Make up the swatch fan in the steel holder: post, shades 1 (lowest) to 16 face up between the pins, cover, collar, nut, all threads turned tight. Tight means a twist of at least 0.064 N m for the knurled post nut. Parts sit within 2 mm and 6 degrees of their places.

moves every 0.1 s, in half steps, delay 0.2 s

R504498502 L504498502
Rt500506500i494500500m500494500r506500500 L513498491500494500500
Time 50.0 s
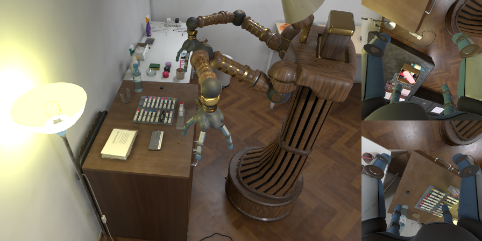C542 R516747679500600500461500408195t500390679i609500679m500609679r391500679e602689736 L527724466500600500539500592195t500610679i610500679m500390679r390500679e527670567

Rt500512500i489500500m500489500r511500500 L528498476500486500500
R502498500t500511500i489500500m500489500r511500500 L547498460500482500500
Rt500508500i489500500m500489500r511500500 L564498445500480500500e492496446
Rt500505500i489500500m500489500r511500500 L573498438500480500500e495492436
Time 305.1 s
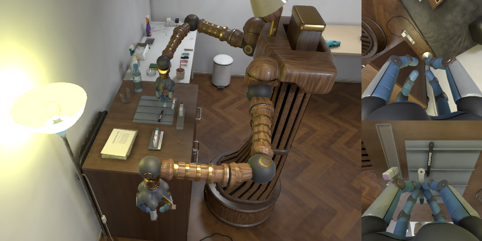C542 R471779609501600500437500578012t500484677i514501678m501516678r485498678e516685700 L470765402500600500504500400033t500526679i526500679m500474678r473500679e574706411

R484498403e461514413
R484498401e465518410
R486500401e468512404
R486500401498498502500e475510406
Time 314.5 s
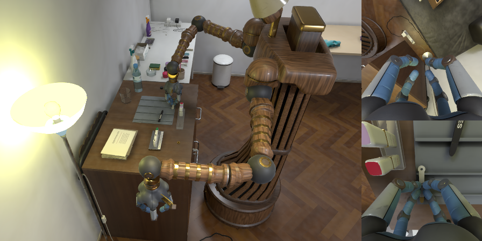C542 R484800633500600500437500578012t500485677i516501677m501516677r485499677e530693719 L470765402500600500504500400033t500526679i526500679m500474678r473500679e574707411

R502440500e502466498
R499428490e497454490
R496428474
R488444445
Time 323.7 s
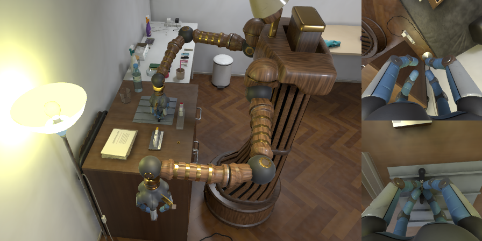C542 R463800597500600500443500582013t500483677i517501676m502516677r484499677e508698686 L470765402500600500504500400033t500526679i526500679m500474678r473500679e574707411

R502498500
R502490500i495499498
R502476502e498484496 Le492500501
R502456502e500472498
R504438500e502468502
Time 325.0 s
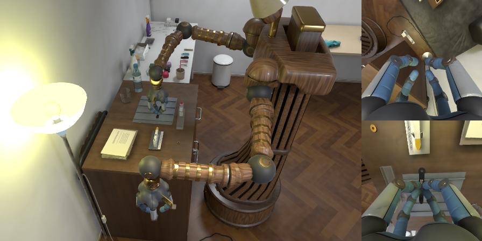C542 R462779580501600500440501580010t500485677i516501676m502514676r485497677e504687674 L470765402500600500504500400033t500526679i526500679m500474678r473500679e574707411

R498500404498496502500e485514405
R499500406498496502500e489520409
R498500426498496500500e494514426
R500504450498496500500
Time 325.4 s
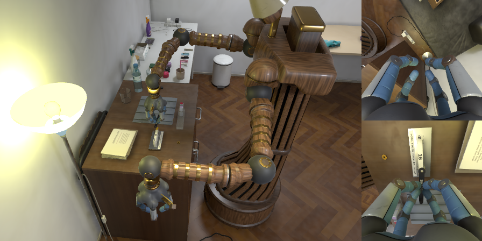C542 R460779558501600499438501578010t500485677i516501676m502514676r485497677e499689654 L470765402500600500504500400033t500526679i526500679m500474678r473500679e574707411

R500508472
R501506486498498502500
R502502494
R502500500
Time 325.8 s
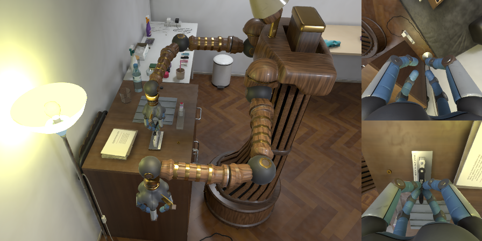C542 R459780545502600499436502577010t500485677i516501676m502514676r485497677e498691642 L470765402500600500504500400033t500526679i526500679m500474678r473500679e574707411

hold
hold
hold
hold
hold
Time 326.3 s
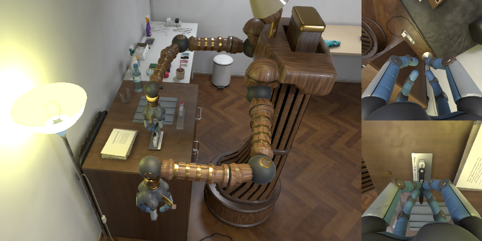C542 R459781544501600498435502576010t500485677i516501676m502514676r485497677e498692641 L470765402500600500504500400033t500526679i526500679m500474678r473500679e574707411

R502506494500498500500
R501512488500496498500
R501512492
R502510498
R502510502
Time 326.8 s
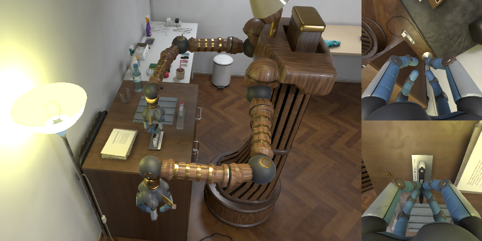C542 R459783543502600498434503575010t500485677i516501676m502514676r485497677e498693639 L470765402500600500504500400033t500526679i526500679m500474678r473500679e574707411

R502512502
R502514502
R502514502
R502510500
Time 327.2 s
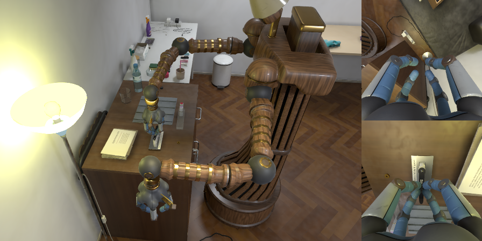C542 R459786542502600498434503575010t500485677i516501676m502514676r485497677e498695639 L470765402500600500504500400033t500526679i526500679m500474678r473500679e574707411

R504506500
R504502502t500499500i500499499m498500499r501503499
Rt500493501i506499501m498507501r494503500
Rt500489502i511499503m498512503r489503502
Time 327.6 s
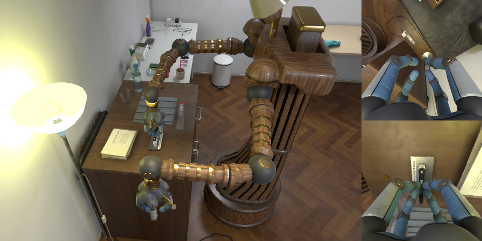C542 R459788542502600498434503575010t500485677i516501676m502514676r485497677e498697638 L470765402500600500504500400033t500526679i526500679m500474678r473500679e574707411

Rt500490502i511499503m499513503r488502502
Ri506500502m500508502
Rm500503500r497500500
R502498502
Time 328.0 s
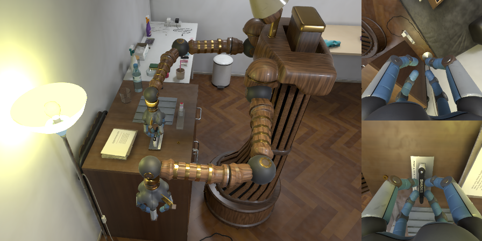C542 R459788542502600498434503575033t500474679i526500679m500526679r474500678e498697638 L470765402500600500504500400033t500526679i526500679m500474678r473500679e574707411

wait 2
R502486502
R502472502502500502500e501482490
R504460502502500504500e501470490
R504452500
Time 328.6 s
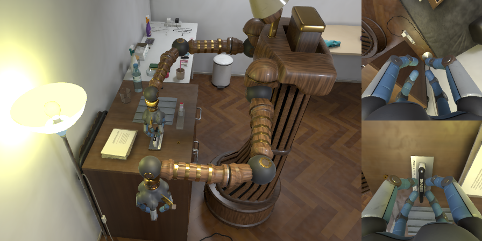C542 R459786542501600499434502575035t500473679i527500679m500527679r473500678e498695638 L470765402500600500504500400033t500526679i526500679m500474678r473500679e574707411

R502450502502500502500
R502456502
R502472502
hold
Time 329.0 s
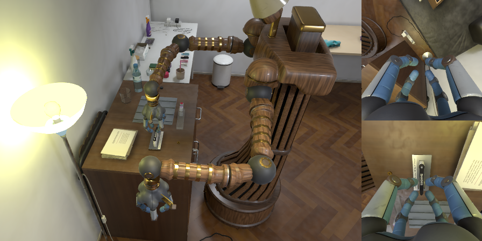C542 R459776542500600500434500575035t500473679i527500679m500527679r473500678e498689638 L470765402500600500504500400033t500526679i526500679m500474678r473500679e574707411

hold
hold
Rt500496502i506500502m500504502r494500503
Rt500476507i531500507m500524507r477500507
Rt500449507i574500503m500553507r433500505
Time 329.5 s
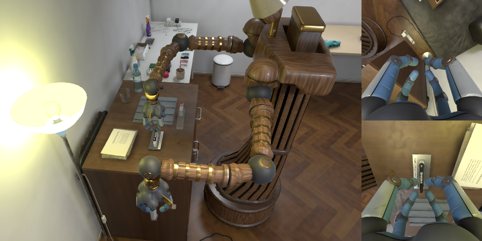C542 R459775542500600500434500575037t500472679i528500680m500528679r471500679e498689638 L470765402500600500504500400033t500526679i526500679m500474678r473500679e574707411

Rt500440502i593500488m500569500r397500482
Rt500446493i581500474m500558493
Rt500467492i542500480
Rt500483494i518500488r484500489
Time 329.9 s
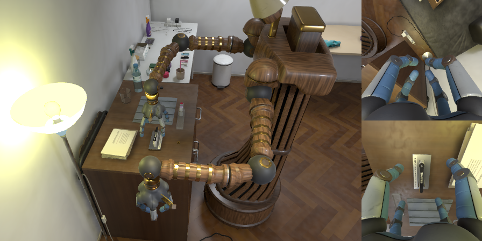C542 R459775542500600500434500575153t500414686i610500680m500587686r388500679e498689638 L470765402500600500504500400033t500526679i526500679m500474678r473500679e574707411

Rt500494498i512500490r488500491
hold
hold
R512502501500484500500t500511500i502500498m500495500
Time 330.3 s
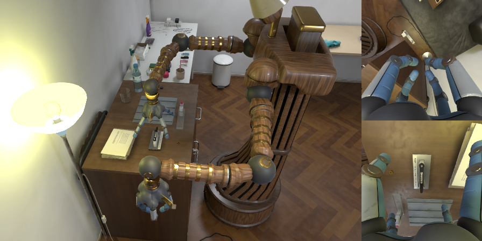C542 R459775542500600500434500575195t500390679i642500661m500609679r357500660e498689638 L470765402500600500504500400033t500526679i526500679m500474678r473500679e574707411

R522508500500468500500t500513500m500489500e500506496
R532514499500462500500t500511500m500489500e500506498
R536516499500462500500t500507500m500490500e500510500
R540518499500462500500t500505500m500489500e500512502
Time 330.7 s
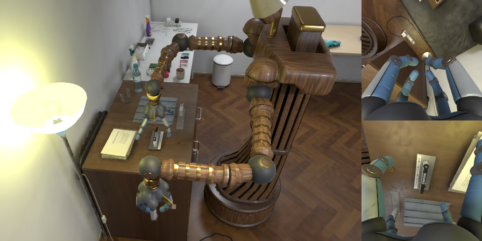C542 R462776542500600500423500564180t500401679i646500657m500601679r354500658e498689639 L470765402500600500504500400033t500526679i526500679m500474678r473500679e574707411

R538518499500464500500t500505500m500489500
R538518501500464500500t500506500m500489500
R538518501500464500500t500507500m500489500
R538516499500464500500t500507500m500489500
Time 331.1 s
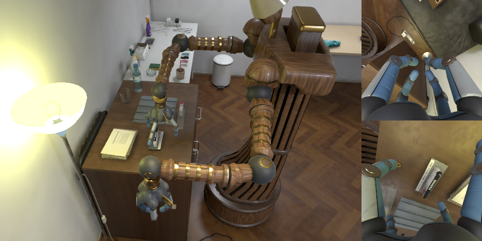C542 R470781541500600500408500539159t500409679i646500657m500587679r354500658e498690640 L470765402500600500504500400033t500526679i526500679m500474678r473500679e574707411

R540516499500462500500t500508500m500489500e500508496
R540518499500462500500t500508500m500489500e500508494
R538518499500464500500t500508500m500489500e500512494
R538518499500464498500t500508500m500488500e500514494
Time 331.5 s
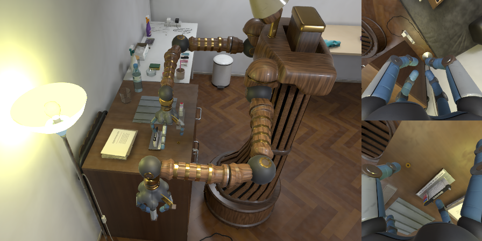C542 R478785541499600500401499511136t500418679i646500657m500574679r354500658e498693641 L470765402500600500504500400033t500526679i526500679m500474678r473500679e574707411

R538518501500464498500t500508500m500488500e500514494
R538520501500464500500t500508500m500488500e500514494
R538522499500464500500t500511500m500487500e500516494
R534522499500464500500t500512500m500487499e499518490
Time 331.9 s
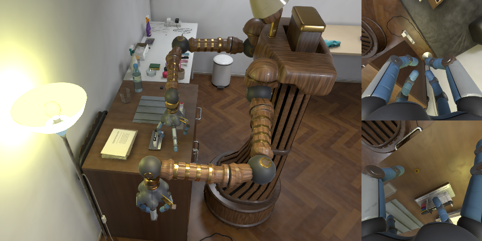C542 R486789540500600500402500482112t500429679i646500657m500560679r354500658e498695641 L470765402500600500504500400033t500526679i526500679m500474678r473500679e574707411

R530526500500462500500t500512500m500487493e499516490
R522524500500462500500t500512500m500487489e499514490
R514518501500466500500t500513499m500489486e499514492 Le492504503
R510514501500472500500t500513494m500488490e500510494
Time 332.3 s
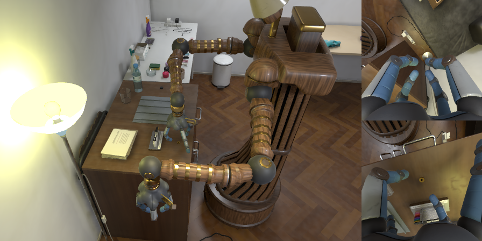C542 R493795540499600500411500455080t500443679i646500657m500543675r354500658e498697641 L470765402500600500504500400033t500526679i526500679m500474678r473500679e574707411

R506510502500482500500t500512490m500489495 Le492498501
R502504502500490500500t500510488m500490498
Rt500512490
Rt500511494
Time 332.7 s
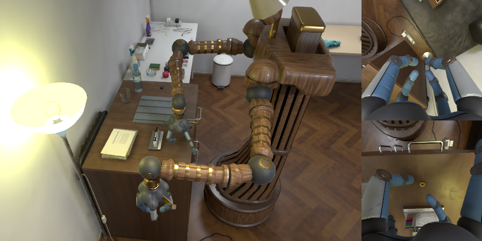C542 R494798540499600500421500439049t500460671i646500657m500529663r354500658e498699640 L470765402500600500504500400033t500526679i526500679m500474678r473500679e574707411

hold
Rt500505499
Rt500504499
Rt500493502m500499500
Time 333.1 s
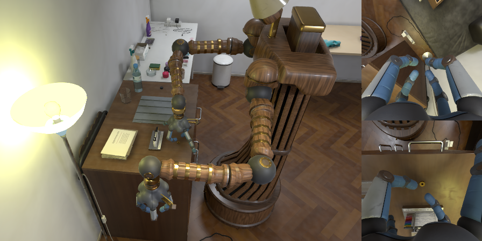C542 R494798540500600500421500438032t500473663i646500657m500524662r354500658e498699640 L470765402500600500504500400033t500526679i526500679m500474678r473500679e574707411

Rt500502500m500500501
hold
hold
hold
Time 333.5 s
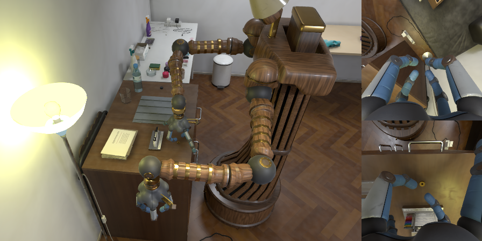C542 R494798540500600500421500438030t500475663i646500657m500524663r354500658e498699640 L470765402500600500504500400033t500526679i526500679m500474678r473500679e574707411

R502518500m500500499
R500536500500500498500
R500536500
R500526502
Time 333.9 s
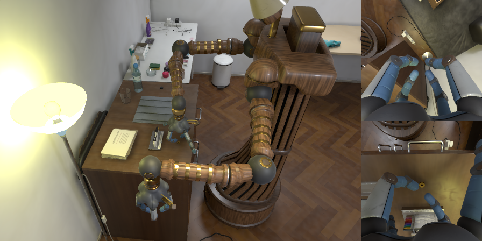C542 R494801539500600500421500438028t500476663i646500657m500524663r354500658e498700640 L470765402500600500504500400033t500526679i526500679m500474678r473500679e574707411

R502514502
R502508502
hold
hold
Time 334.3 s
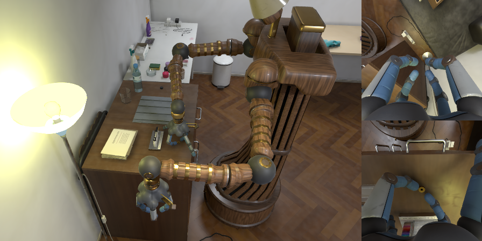C542 R493806539501600500421501438028t500476663i646500657m500524662r354500658e498704639 L470765402500600500504500400033t500526679i526500679m500474678r473500679e574707411

hold
Rt500505500m500496500
hold
Rt500505500m500495500
Rt500505500m500495500
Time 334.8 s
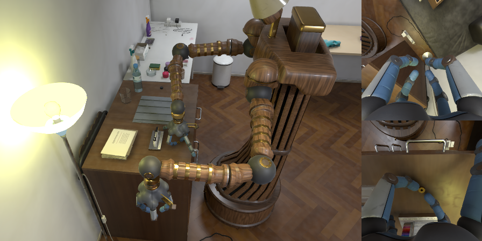C542 R493807539501600500421501438024t500479663i646500657m500522663r354500658e498705639 L470765402500600500504500400033t500526679i526500679m500474678r473500679e574707411

Rt500505500m500495500
Rt500505500m500495500
Rt500505500m500495500
Rt500502500m500498500
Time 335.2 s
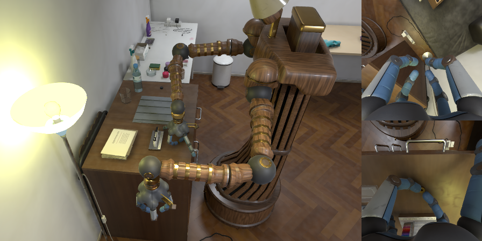C542 R493807539501600500421501438011t500485663i646500657m500516663r354500658e498705639 L470765402500600500504500400033t500526679i526500679m500474678r473500679e574707411

Rt500502498i499500501m500497497r501500501
Rt500503496i493500506m500494495r506500505
Rr507500506
Rt500504497i492500506m500493496r508500506
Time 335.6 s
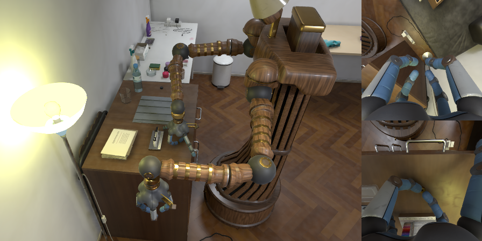C542 R493807539501600500421501438010t500487664i645500658m500516664r355500658e498705639 L470765402500600500504500400033t500526679i526500679m500474678r473500679e574707411

Ri492500506r508500506
Ri492500506r508500506
Ri492500505r508500505
R502494502i492500505r508500505
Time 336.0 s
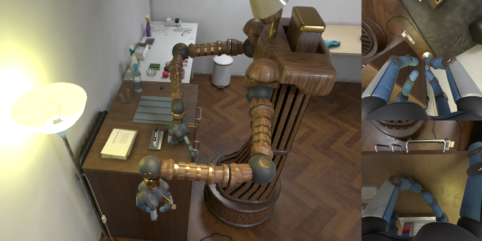C542 R493807539501600500421501438010t500486663i635500666m500515663r365500666e498705639 L470765402500600500504500400033t500526679i526500679m500474678r473500679e574707411

R504488502i492500505
R502484502i492500505r508500505
R502480502
R502474502
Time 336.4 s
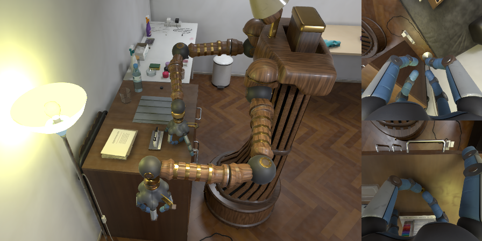C542 R494805539500600500421501438010t500486663i626500672m500515664r372500671e498704639 L470765402500600500504500400033t500526679i526500679m500474678r473500679e574707411

R502464502e500480498
R502450500500504500500e498470500 Le494506502
R500438500500506500500e498468502
R488432499500508500500e500468500 Le492506501
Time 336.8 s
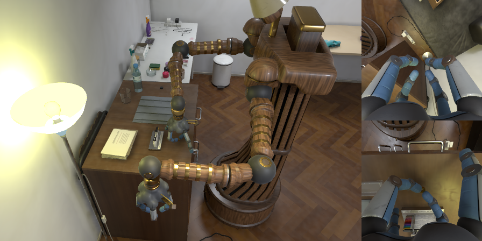C542 R493797539500600500421500439010t500486663i622500674m500515664r377500674e498699640 L470764402500600500504500400033t500526679i526500679m500474678r473500679e574706411

R463420493500510500500e501458492
R439434489500510500500
R414462481500510500500
R402490480500508500500e500512454
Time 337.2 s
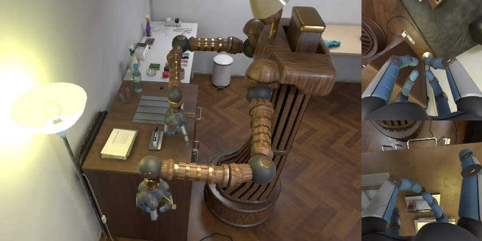C542 R488783538500600500417500444010t500486663i622500674m500515664r377500674e498693641 L470764402500600500504500400033t500526679i526500679m500474678r473500679e574707411

R398498478500508502500e502514444
R410502481500510502500e504516448
R435508487500510502500e505516456
R459510493500508504500
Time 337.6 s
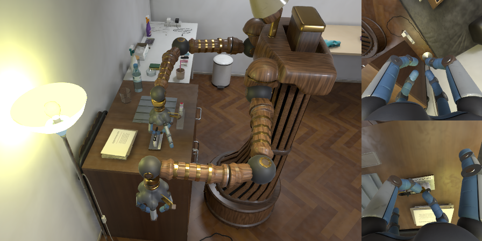C542 R464780533502600500413501451010t500486663i622500674m500515664r377500674e498694630 L470765402500600500504500400033t500526679i526500679m500474678r473500679e574707411

R478512496498506504500
R490512499
R498506502500502502500
R502500502
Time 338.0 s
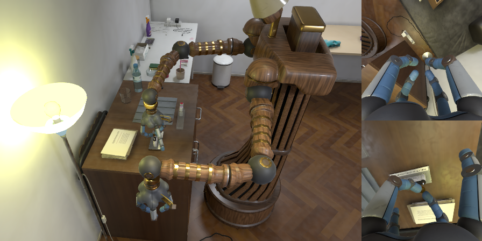C542 R457783531501600500411501455010t500486663i622500674m500515664r377500674e499695627 L470765402500600500504500400033t500526679i526500679m500474678r473500679e574706411

R502498502500500502500
hold
hold
hold
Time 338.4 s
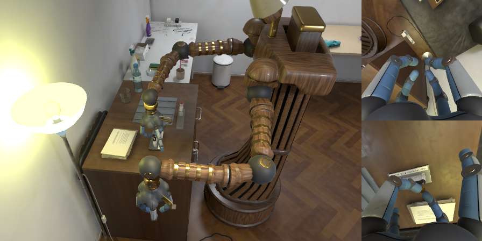C542 R457783531500600500411500455010t500486663i622500674m500515664r377500674e499696626 L470765402500600500504500400033t500526679i526500679m500474678r473500679e574706411

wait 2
R508508497
R511516493
R510516495
R504510500
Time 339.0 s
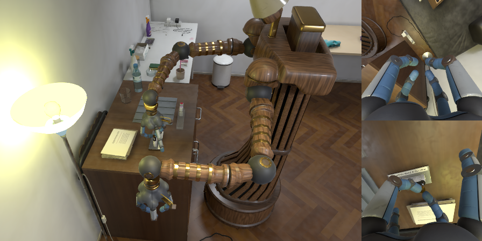C542 R458785531500600500411500455010t500486663i622500674m500515664r377500674e499696626 L470765402500600500504500400033t500526679i526500679m500474678r473500679e574706411

R502508502
R502510502
R502512502
R502510502
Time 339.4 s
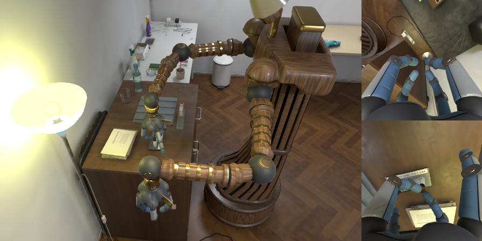C542 R458788530500600500411500455010t500486663i622500674m500515664r377500674e499698625 L470765402500600500504500400033t500526679i526500679m500474678r473500679e574706411

R504508502
R504506502t500503498i499500500m500495496r501500500
Rt500501500m500498499
Rt500499500i501500500m500501500r499500500
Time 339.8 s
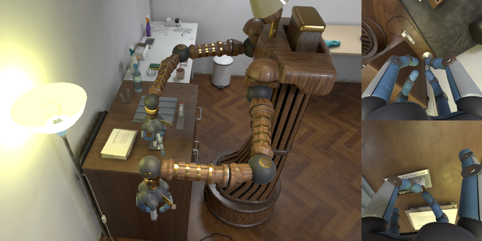C542 R458790530500600500411500455010t500486663i622500674m500515664r377500674e499700625 L470765402500600500504500400033t500526679i526500679m500474678r473500679e574706411

Rt500498500i501500500m500502500
Rt500497500m500503500
Rt500494500i509500494m500506500r491500494
Rt500491500i515500490m500508500r488500492
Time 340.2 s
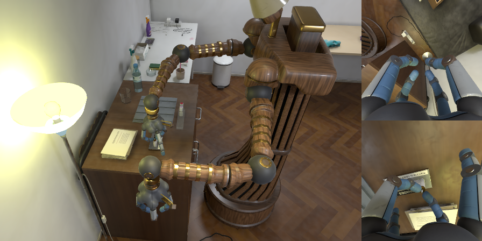C542 R458791530500600500411500455012t500485664i623500674m500516663r376500674e499700625 L470765402500600500504500400033t500526679i526500679m500474678r473500679e574706411

Rt500493499i516500489r487500491
Ri513500490m500504500r487500490
Ri509500493r490500492
Ri506500495r493500494
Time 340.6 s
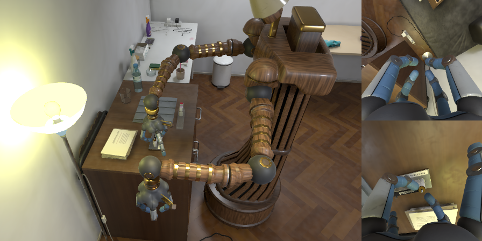C542 R458791530500600500411500455028t500476663i638500664m500524663r363500665e499700625 L470765402500600500504500400033t500526679i526500679m500474678r473500679e574706411

hold
Rr498500498
Ri501500499
hold
R502496502
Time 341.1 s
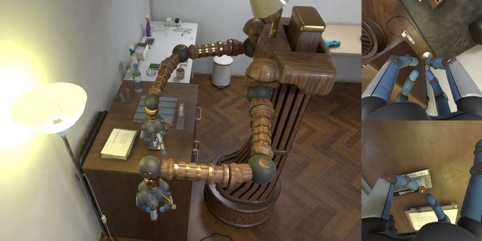C542 R458791530500600500411500455030t500476663i645500658m500525663r354500658e499700625 L470765402500600500504500400033t500526679i526500679m500474678r473500679e574706411

R502484502
R502470502e499482492
R502456502
R502444502
R502442502
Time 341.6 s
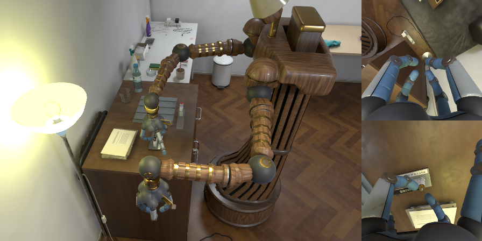C542 R458788530500600500411500455030t500476663i646500657m500525663r354500657e499698625 L470765402500600500504500400033t500526679i526500679m500474678r473500679e574706411

R504448502
R504468502
hold
R502498502
